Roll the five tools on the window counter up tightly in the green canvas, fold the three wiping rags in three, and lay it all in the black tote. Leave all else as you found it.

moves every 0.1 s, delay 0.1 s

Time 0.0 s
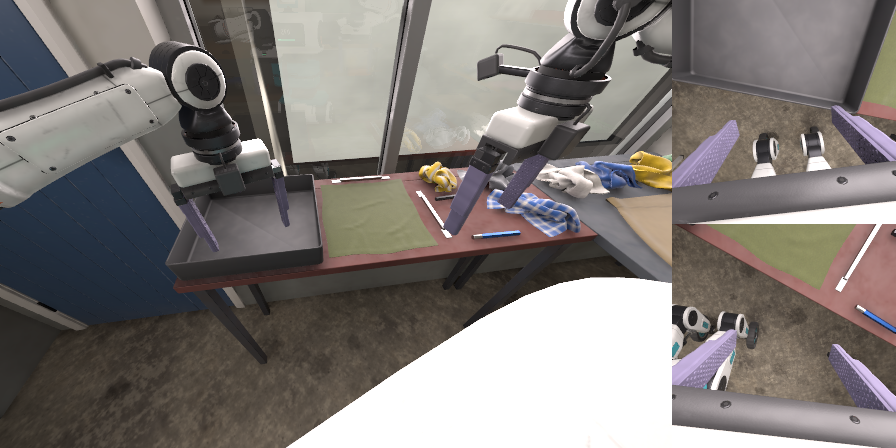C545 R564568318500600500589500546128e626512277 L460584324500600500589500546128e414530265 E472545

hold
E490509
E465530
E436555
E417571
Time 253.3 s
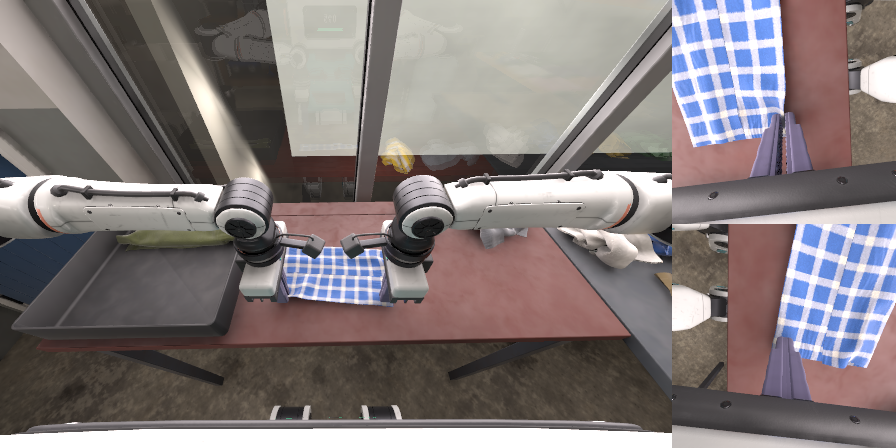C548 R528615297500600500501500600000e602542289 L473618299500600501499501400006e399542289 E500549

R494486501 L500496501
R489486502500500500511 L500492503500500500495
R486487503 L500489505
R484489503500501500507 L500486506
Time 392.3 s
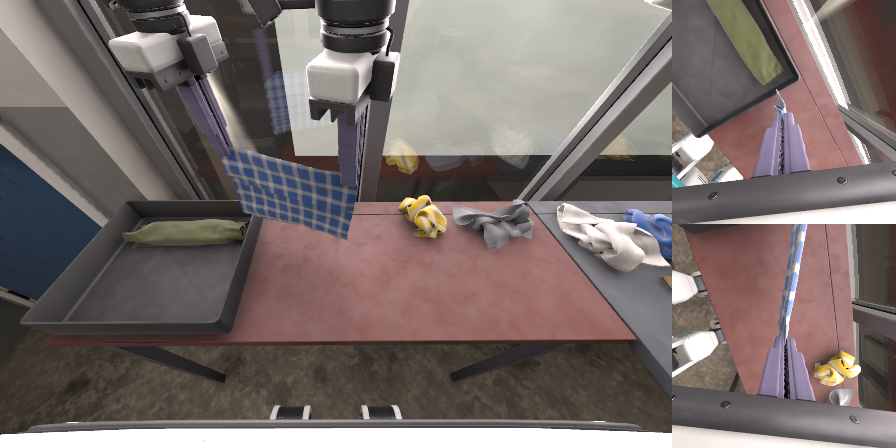C548 R506557320503600507537492593002e575501291 L450556343503600507537493593002e403496279 E500549

R479498499500506500500 L485499512501507501500
R480499498500506500500 L485499511501506501500
R480499498501507500500 L486499510501506500500
R481499498501507500500 L487499509501507500500
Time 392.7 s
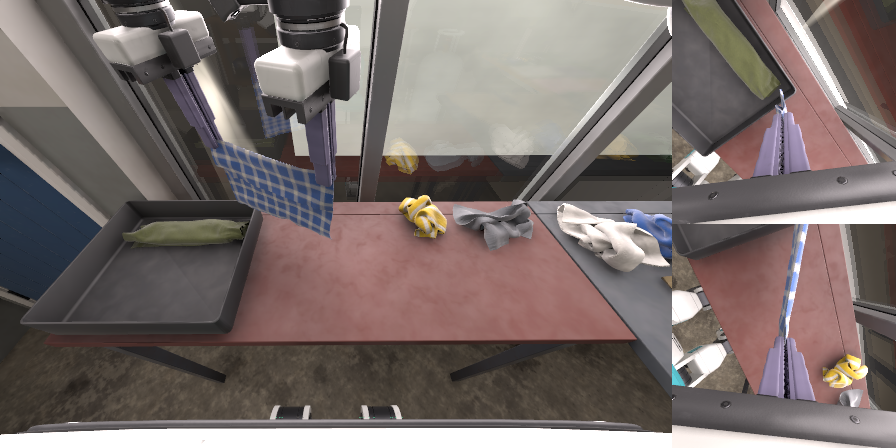C548 R497556319504600507546492588002e566499291 L444556348503600507546492588002e402498280 E500549

R483500498501506500500 L488499507501506500500
R490500499 L493500504500504500500e501499500
hold
hold
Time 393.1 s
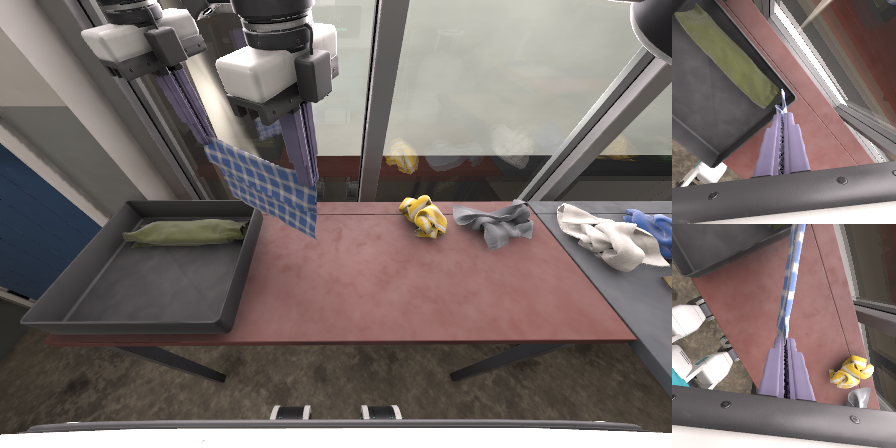C548 R491555319505600508552491585002e559498291 L440556351504600507553491584002e401499280 E500549

R500500500 L501499500
hold
hold
B499500505
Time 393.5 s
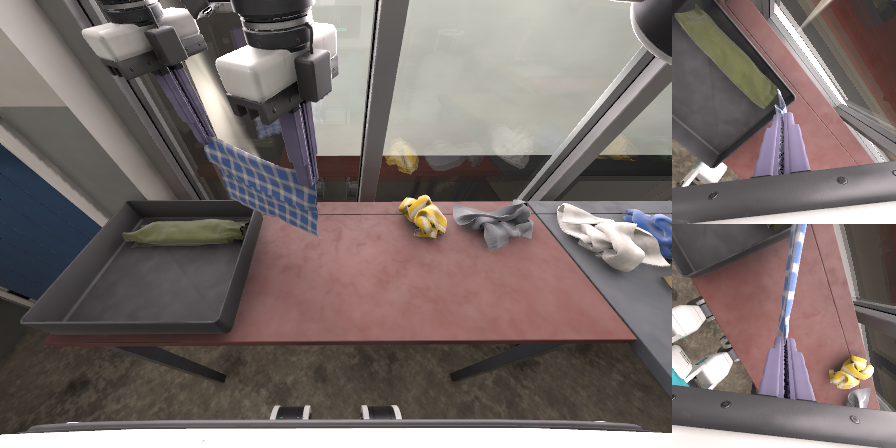C548 R491555319505600508552491585002e559498291 L440555351504600507553491584002e402498280 E500549

B499500516
B500500530
L498500500 B501500543
R499500500 L498501500 B500500554
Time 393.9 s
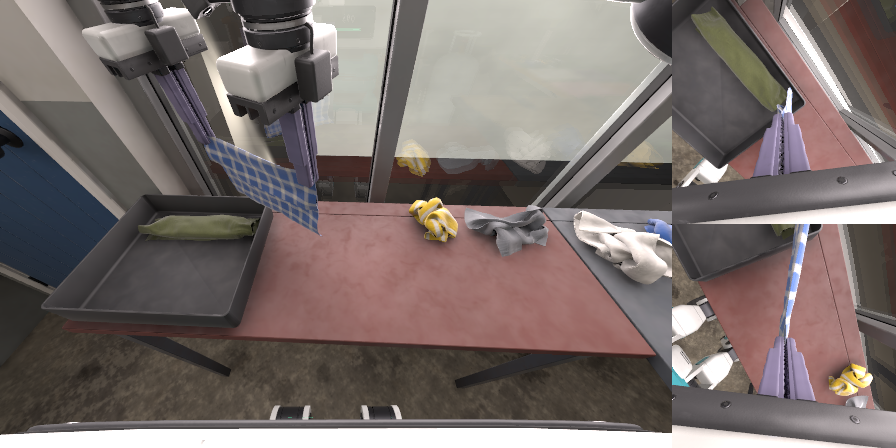C548 R491555319505600508552491585002e560498290 L440555351504600508553491585002e403498282 E500549

B500500562
R499500499 B500500568
R499500500 B500500572
L499500500500499500500 B500500573
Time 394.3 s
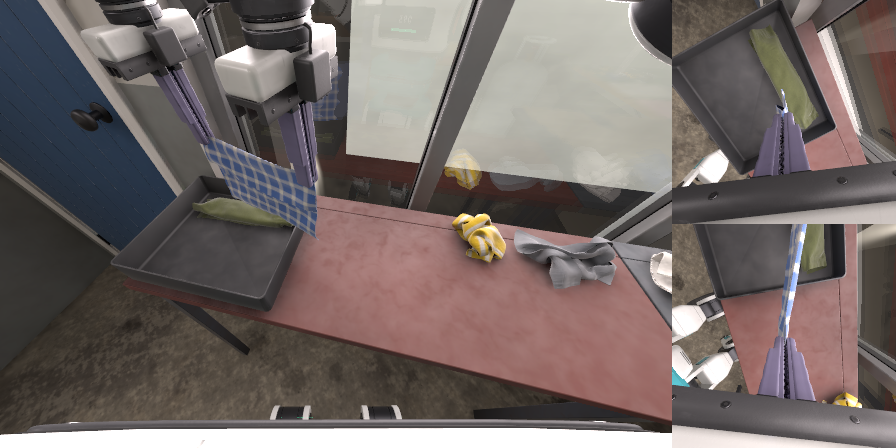C548 R491555319505600508552491585002e561498289 L439556351504600508553491584002e403498283 E500549

B500500570
L500499499 B500500564
B500500556
L501500500 B500500546
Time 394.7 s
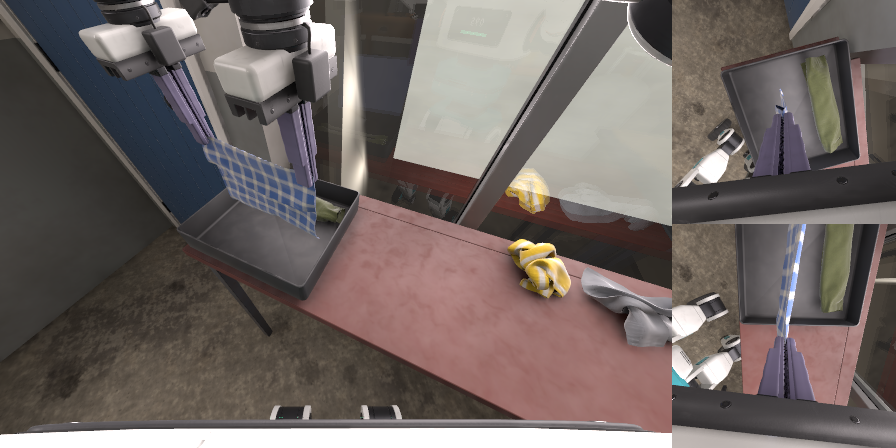C548 R490555319505600508552491585002e560498290 L439555350505600508552491585002e402498282 E500549

B500500534
R501500500 L502500501 B500500520
hold
R502500500 L502500500
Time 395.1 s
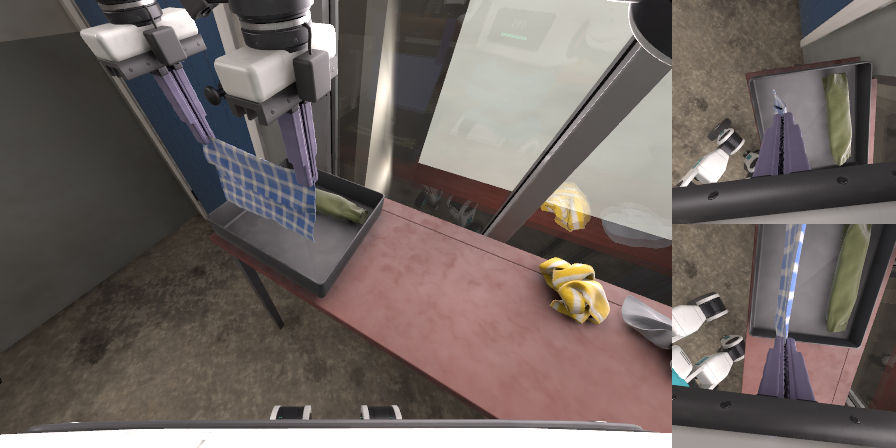C548 R491555319505600508552491585002e559498291 L440555351505600508552491585002e401499280 E500549

hold
R500500500
hold
hold
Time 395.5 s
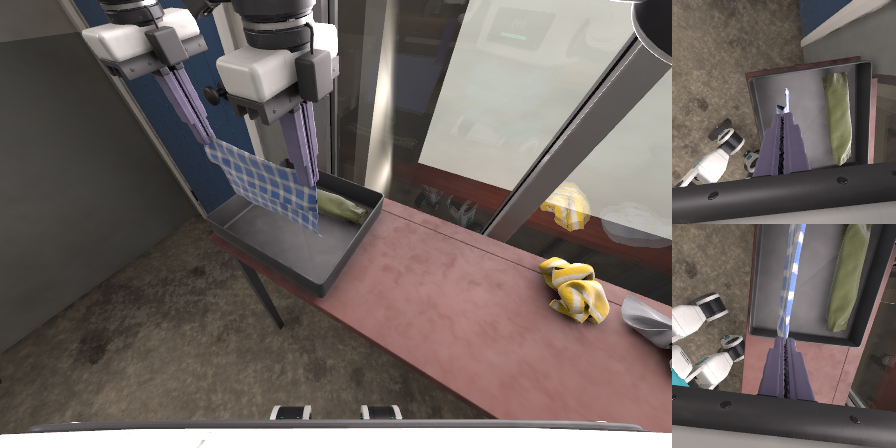C548 R491555319505600508552491585002e559498291 L440555351504600508552491585002e401498280 E500549

hold
hold
hold
hold
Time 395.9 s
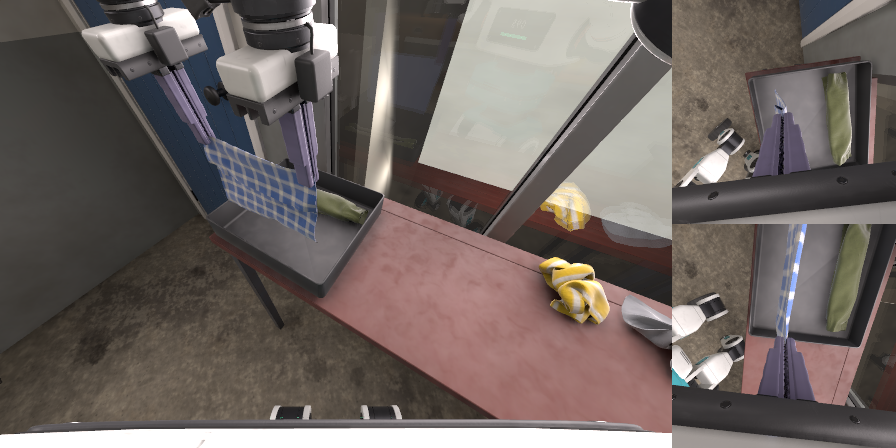C548 R491555319505600508552491585002e559498291 L440555351504600508552491585002e401498280 E500549

hold
hold
hold
hold
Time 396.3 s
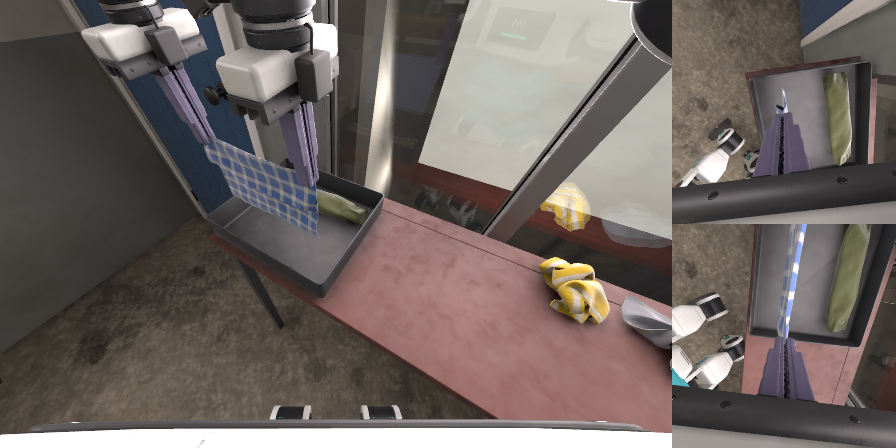C548 R491555319505600508552491585002e559498291 L440555351504600508552491585002e401498280 E500549

hold
hold
hold
hold
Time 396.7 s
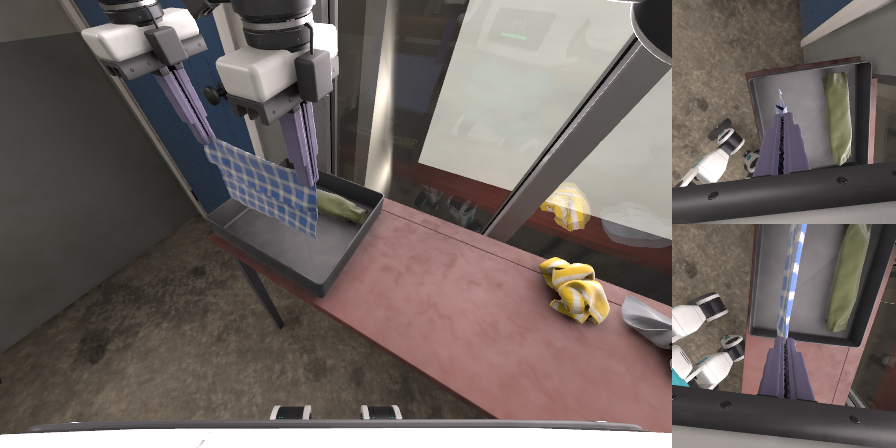C548 R491555319505600508552491585002e559498291 L440555351504600508552491585002e401498280 E500549

hold
hold
hold
hold
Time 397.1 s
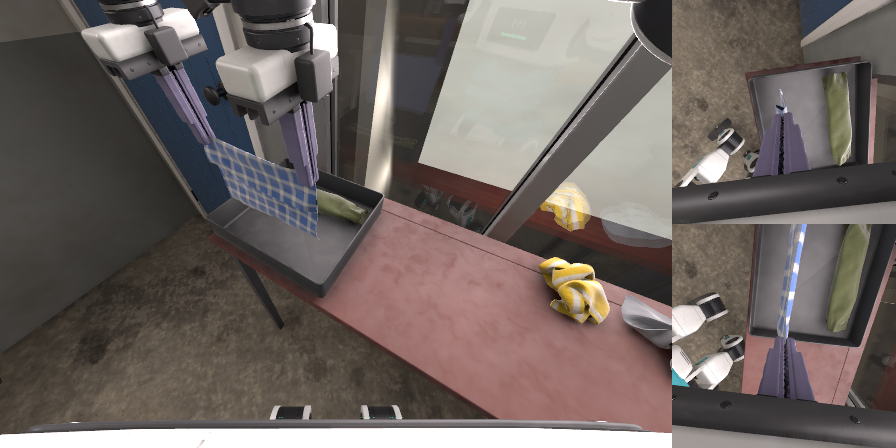C548 R491555319505600508552491585002e559498291 L440555351504600508552491585002e401498280 E500549

hold
hold
hold
hold
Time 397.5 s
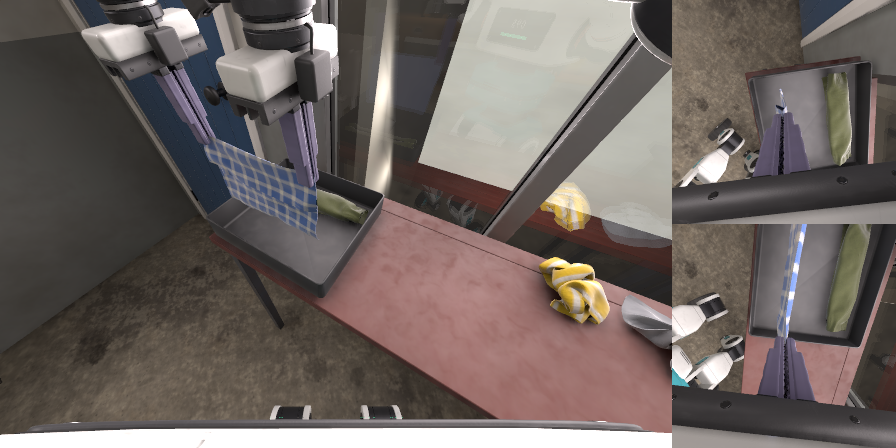C548 R491555319505600508552491585002e559498291 L440555351504600508552491585002e401498280 E500549

hold
R501511500 L501511500
R501522500 L501522501
R502526501 L501526502
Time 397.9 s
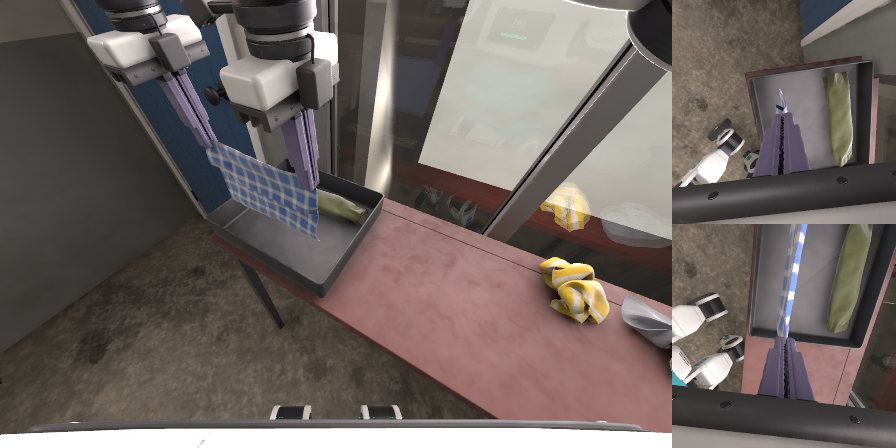C548 R491559319505600508552491585002e559499292 L440559351504600508552491585002e401499280 E500549

R502524502 L502524502500501500500
R502522501 L503522502
R502521502500501500500 L502521503
R502519504e502506503 L502519504e502505504
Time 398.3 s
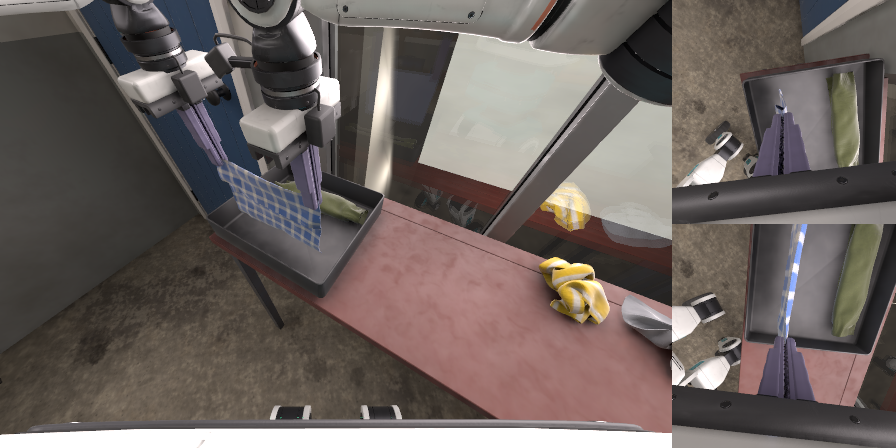C548 R492569319505600508552491585002e561504294 L441569351504600507553491584002e400503282 E500549

R503517505e502505502 L503518505e503504505
R504516505 L504516506e504506506
R505516507 L505515508e506507507
R507516511 L507516511e509507509
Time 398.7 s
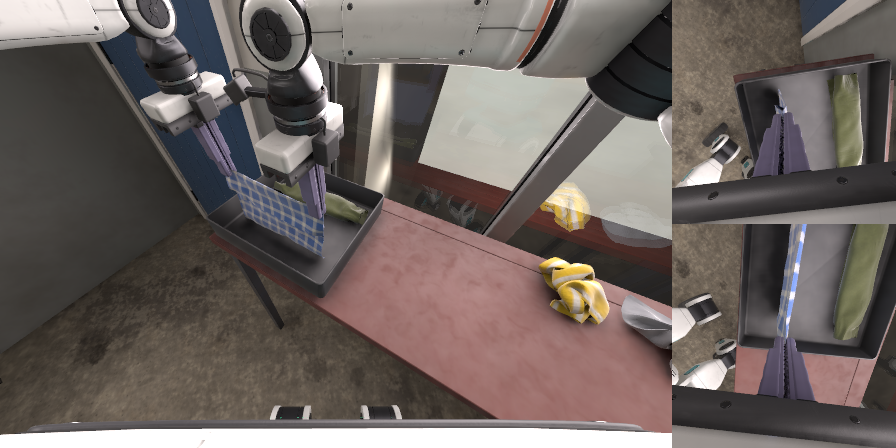C548 R493577322505600508553491584002e562507295 L442577354504600507553491584002e401506284 E500549

R509516514 L508516514501500499500
R510515516501500500500 L510515516
R510514517502500499500 L511514517502500499500
R510513517 L510513517
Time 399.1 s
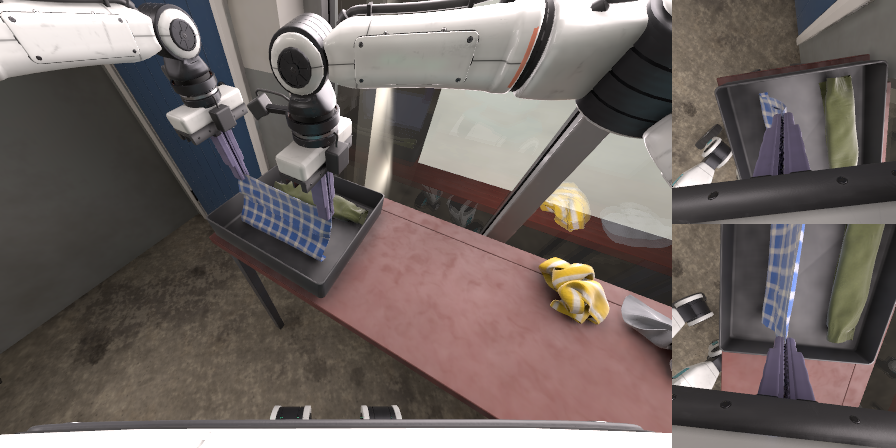C548 R497584328505600508553490584002e564511297 L446584360505600508553490584002e405510288 E500549

R509513515502500499500 L508513515502500499500
R509512514502500499500 L508512514503499499500
R508511513502499498500 L508511513503499499500
R507511512502500499500 L508511513502500498500
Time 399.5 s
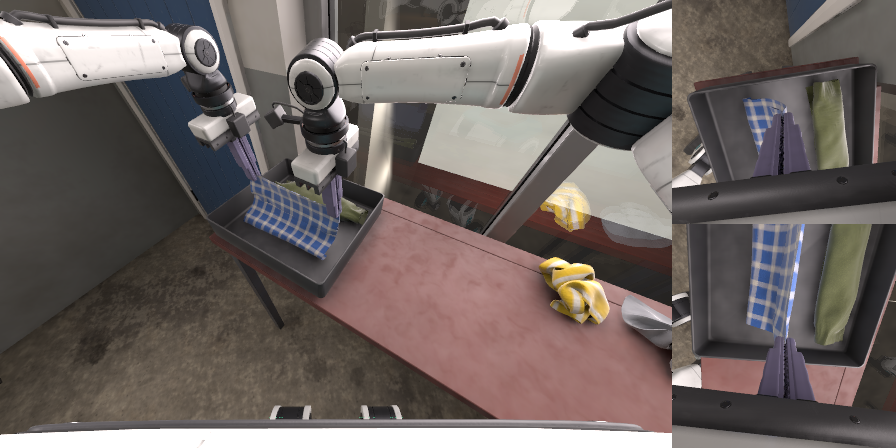C548 R502589335507599511553487584002e566515298 L450589367507599511553487584002e410514292 E500549

R507511512503500499500 L507511513502500498500
R508511513 L508511512502500499500
R508511512502500499500 L508511511502500500500
R507511511502500499500e499503501 L507512512502500499500
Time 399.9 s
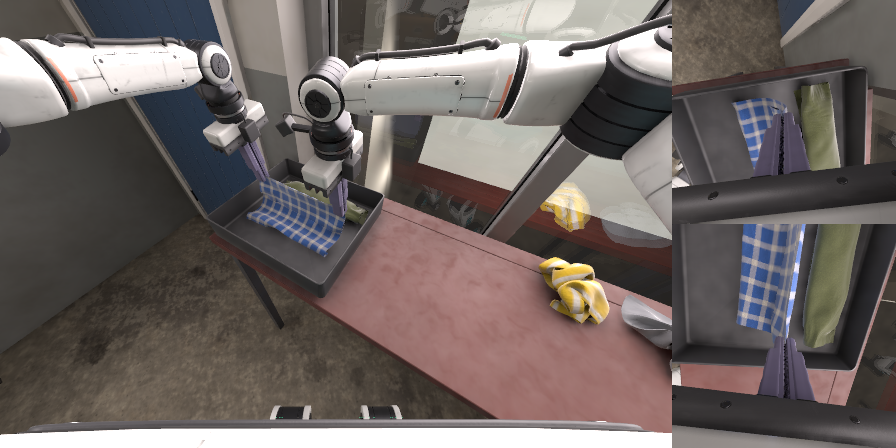C548 R505594340508599514553484584002e566518298 L454594372509599514552484584002e415518295 E500549

R506511511e499503501 L506512512502500499500
R506511511501500499500 L506511511502500499500
R506511509502500499500 L506510509
R504506505 L504506506
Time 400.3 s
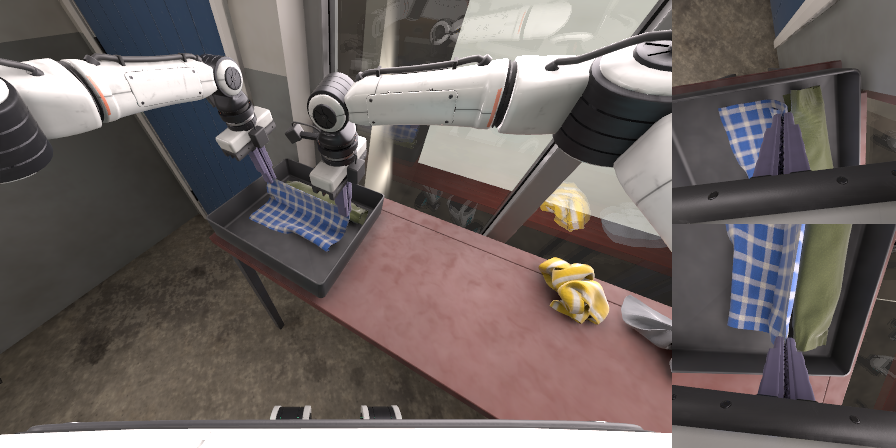C548 R508599345510598516553482583002e566520299 L457599377510598516552481583002e419523298 E500549

hold
R500500500
hold
hold
hold
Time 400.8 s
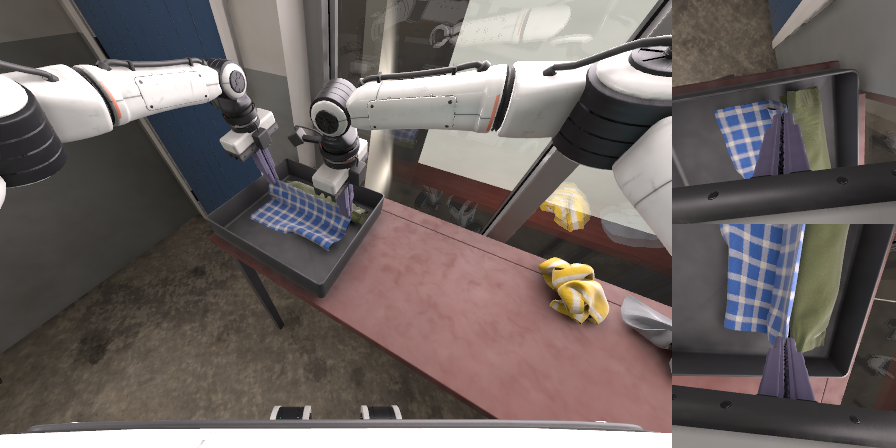C548 R508600346510598517552481583002e567521299 L457600378510598516552481583002e421524298 E500549

hold
L500500501
hold
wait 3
R498501497502500498500 L496501497503500498500
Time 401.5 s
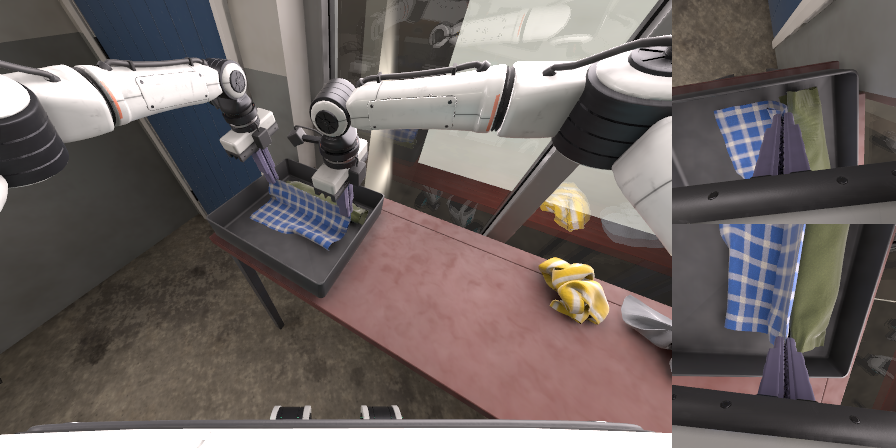C548 R508600346510598517552481583002e566521299 L457600378510598516552481583002e421524299 E500549

R495503493505500496500 L494503493506500496500e471490489
R494504491507500495500 L493504491507500496500e469491487
R495505491507500496500 L495505491507500496500e471496487
R495506491506500496500 L495506491506500496500e473499487
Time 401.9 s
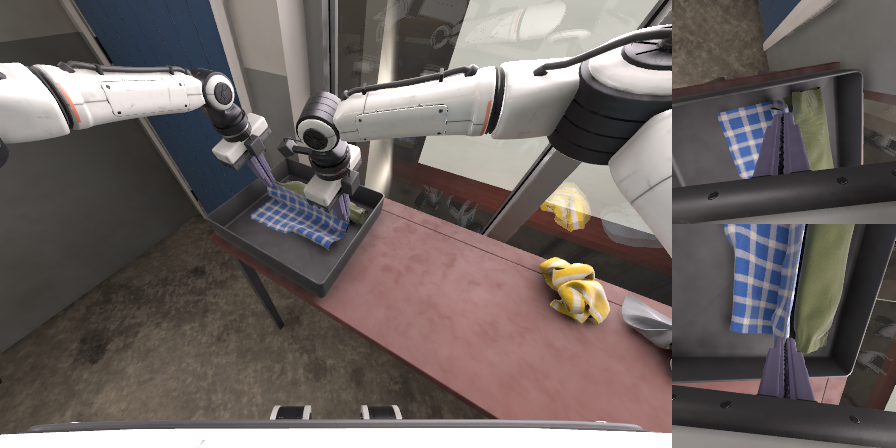C548 R506602343515596524551471581002e564519299 L455602375515596524551472581002e412521295 E500549

R494506490506500496500 L494506490506500496500e476499488
R494507490506500496500 L493507490506500496500e477500487
R494508490506500497500 L494508490506500496500e479501487
R494508490505500497500 L494508491505500496500
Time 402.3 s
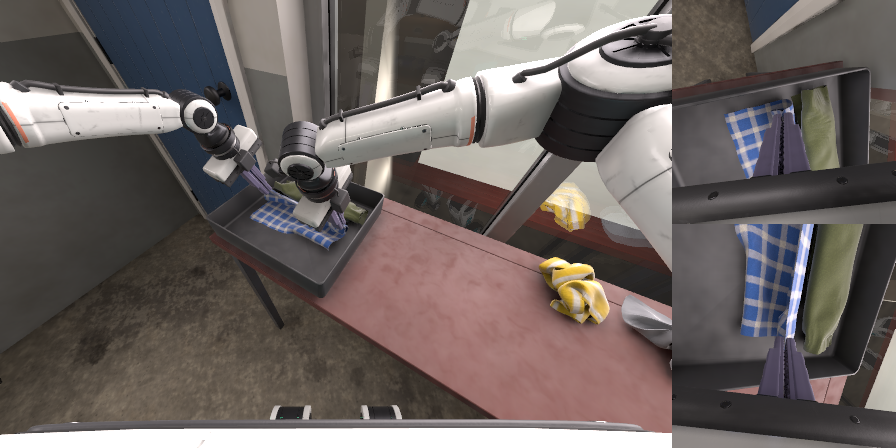C548 R504605338521592533549461578002e559518299 L453605371520592533549461578002e400521289 E500549

R495508491505500496500 L494508491505500496500
R494508491505500496500 L494508491505500497500
R495508491504500497500 L494508491504500498500
R495508491504500498500 L495508491504500498500
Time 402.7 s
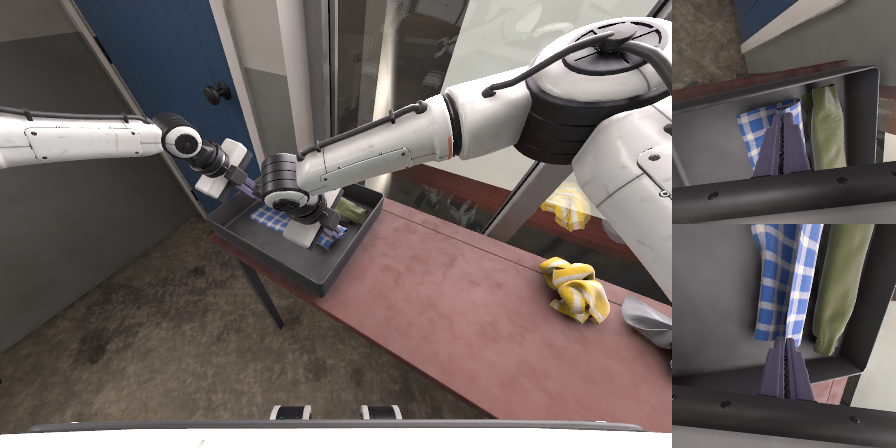C548 R501608334526588540547453575002e553518298 L450608367525588540547453575002e392522283 E500549

R495509491504500498500 L495509491504500497500
R495509492504500497500e485501498 L495509492504500497500e486514489
R495508493503500497500 L495508493503500498500
R497505496502500499500 L497506495502500499500
